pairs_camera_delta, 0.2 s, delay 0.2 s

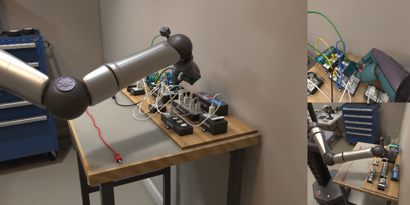R 87 -79 1044, -34 55 76, 82 -22 53, 1, tips 15 36 124, 16 58 126, 6 45 63, -11 43 56, -22 42 51. Base. Camera 1190, -2 -94 -34

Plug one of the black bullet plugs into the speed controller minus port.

position x=-1 y=+3 z=+1 rotation rx=+2.6 ry=+4.5 rz=+1.2 grip=-1 thumb thumb_x=+2 thumb_y=+12 thumb_z=-4 index index_x=+2 index_y=-12 index_z=-4 middle middle_x=+0 middle_y=+0 middle_z=+0 ring ring_x=+0 ring_y=+0 ring_z=+0 little little_x=+0 little_y=+0 little_z=+0 | base forward=+0 left=+0 turn_left=+0.0
